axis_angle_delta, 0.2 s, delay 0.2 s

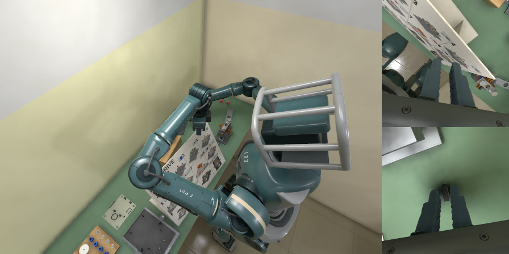R 534 -157 25, 0 0 -100, 37 -93 0, 15. L 345 49 331, 0 0 -100, 62 -79 0, 14. Base. Camera 66 405 958, 40 -44 -80, -75 -66 -1

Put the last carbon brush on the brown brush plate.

right position: 0.0 0.1 -0.7; rotation: 0.57 -0.47 0.67 0.1
base: 0.0 0.0 0.0
